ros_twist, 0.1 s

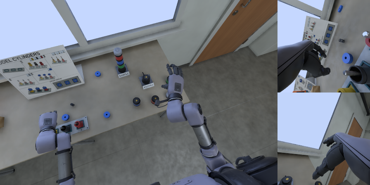R 457 -265 1124, 72 -13 -68, 57 -46 68, 96, tips 15 -12 123, 26 105 124, 5 106 125, -16 106 122, -40 102 103. L 495 440 961, 33 50 -80, -93 29 -20, 22, tips 15 -21 124, 23 -72 125, 5 -43 73, -11 -40 65, -27 -39 58. Base. Camera 213 -19 1685, 34 -12 -93, -34 -94 0

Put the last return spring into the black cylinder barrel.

right_twist: {linear: {x: 0.000, y: 0.000, z: 0.000}, angular: {x: 0.00, y: 0.00, z: 0.00}}
right_gripper: {position: 0.096}
right_thumb: {thumb_x: 0.000, thumb_y: 0.000, thumb_z: 0.000}
right_index: {index_x: 0.000, index_y: 0.000, index_z: 0.000}
right_middle: {middle_x: 0.000, middle_y: 0.000, middle_z: 0.000}
right_ring: {ring_x: 0.000, ring_y: 0.000, ring_z: 0.000}
right_little: {little_x: 0.000, little_y: 0.000, little_z: 0.000}
left_twist: {linear: {x: 0.180, y: -0.163, z: -0.062}, angular: {x: -0.05, y: -0.03, z: -0.25}}
left_gripper: {position: 0.022}
left_thumb: {thumb_x: 0.000, thumb_y: 0.000, thumb_z: 0.000}
left_index: {index_x: 0.000, index_y: 0.000, index_z: 0.000}
left_middle: {middle_x: 0.000, middle_y: 0.000, middle_z: 0.000}
left_ring: {ring_x: 0.000, ring_y: 0.000, ring_z: 0.000}
left_little: {little_x: 0.000, little_y: 0.000, little_z: 0.000}
cmd_vel: {linear: {x: 0.000, y: 0.000}, angular: {z: 0.00}}
